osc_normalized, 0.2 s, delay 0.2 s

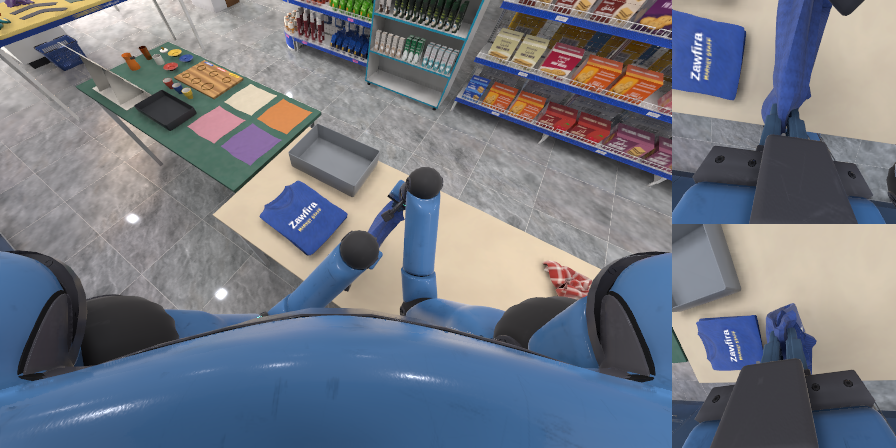R 492 -202 330, 34 -2 -94, -58 -79 -20, 12. L 333 -77 330, 34 -14 -93, -59 -80 -10, 13. Base. Head 0 62. Camera 96 0 947, 47 0 -88, 0 -100 0

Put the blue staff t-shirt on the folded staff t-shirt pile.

[0.000, 0.000, 0.000, 0.000, 0.000, 0.000, 0.87, 0.000, 0.000, 0.000, 0.000, 0.000, 0.000, 0.84, 0.164, 0.234, 0.001, 0.000, 0.000]
